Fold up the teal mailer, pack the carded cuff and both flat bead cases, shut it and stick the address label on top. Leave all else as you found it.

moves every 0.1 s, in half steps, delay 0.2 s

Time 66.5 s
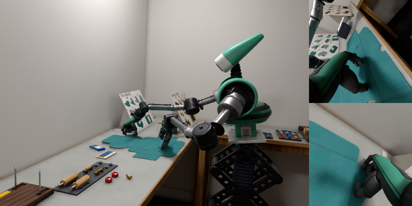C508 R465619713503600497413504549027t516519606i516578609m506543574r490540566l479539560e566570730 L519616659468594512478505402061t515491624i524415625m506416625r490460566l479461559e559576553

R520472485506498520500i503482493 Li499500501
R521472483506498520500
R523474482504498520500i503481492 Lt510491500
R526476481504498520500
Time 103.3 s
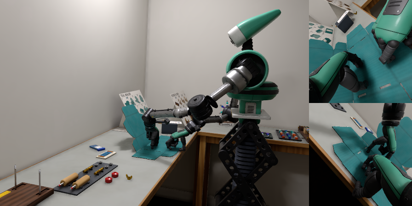C508 R535622649487599499401487498026t518518606i517574608m506544575r490540566l479539560e627576710 L505617660499600502475502403049t515485624i523421625m507421625r490460566l478461559e555549582

R489510506 L509540491
hold
Rt498502500
Rt498503500 Li502492500
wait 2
R489510506t498504500
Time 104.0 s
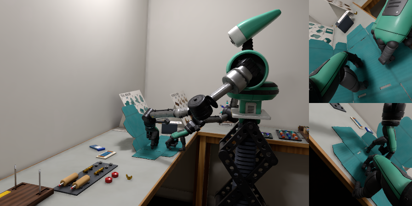C508 R535622649487599499401487498027t518518607i517574608m506544575r490540566l479539560e627576710 L505617660499600502475502403049t515485624i524421626m507421625r490460566l478461559e555549582

R486510507 Lt506507501
R483510508
R486510507t498505499
Rt497506499
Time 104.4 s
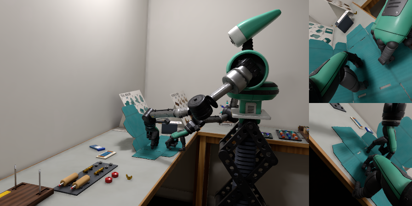C508 R534622649487599499401487498027t518517607i517574608m506544575r490540566l479539560e626576710 L505617660498600502475502403050t514485624i524420625m507421625r490460566l478461559e555549582

hold
Rt497507499 Li501494501
hold
R488510508t498507498
Rt498508498 Lt507507500
Li501495500
hold
Rt499508498
R484504506 Lt508506501
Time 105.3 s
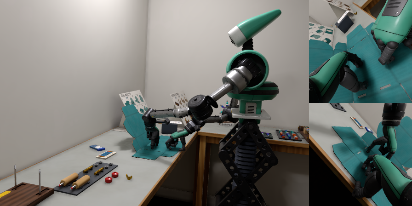C508 R535623649487599499401487498026t518518606i517574608m506544575r490540566l479539560e627576710 L505617660499600503474502403050t514486624i524420625m507421625r490460566l478461559e555549582

R482494507
R479484508
R476476509
R474474510
R472474509 Lt508505501
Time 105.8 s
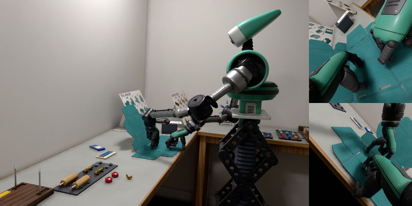C508 R534621650487599500401487498026t519518607i517574608m506544575r490540566l479539560e626576710 L505617660499600502474502403050t514486624i524420625m507421625r490460566l478461559e555549582

R469476510t497509496 Li501496501
R466478511t497510496 L507542490
R464478512
R462482512t497510496
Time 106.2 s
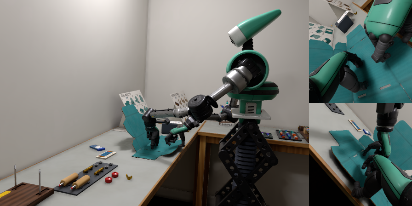C508 R533615650487599500401487498027t520517607i517574608m506544575r490540566l479539560e625576710 L505617660498600502474502403050t514486624i524420625m507421625r490460566l478461559e555549582

R459488513
R459492513
R466500511t498507498 Li501496500
R477506507t498504499 Lt508504501
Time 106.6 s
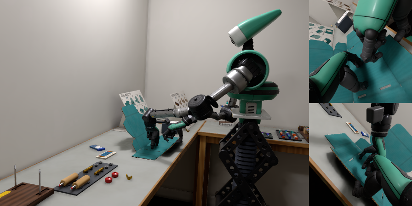C508 R529610652486599499401486498023t519522605i517574608m506544575r490540566l479539560e621575710 L505617661498600503474502403050t514486624i524421626m507421625r490460566l478461559e555549582

Rt499502500 Li500496500
Rt500501501 L508540488
Rt499500501
R501500503t499500502 Lt507504500
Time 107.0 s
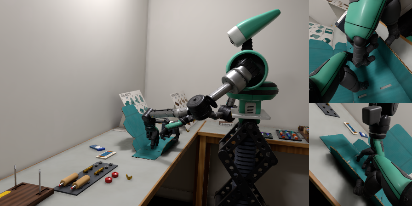C508 R526610653486599500401486498020t517524604i517574608m506544575r490540566l479539560e620575710 L505617661499600502474501403050t515486624i525420625m507421625r490460566l478461559e555549582

R516494503t499499501
R530496516499494502500 Li499497500
R538504537498488504500t498499500 Li499497501
R547516562499484506500e555490588 Lt506503501
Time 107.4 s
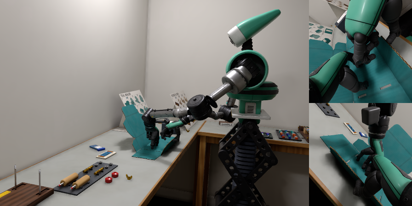C508 R528609653486599500401486498022t517522606i517574608m506544575r490540566l479539560e623575712 L505617661499600502474502403051t515486624i524420625m507421625r490460566l478461559e555549582

R554524579499480508500t499499500 Li499498501
R557526583499476508500t500498500
R552524574499478508500
R536526556499484506500 Lt507502501
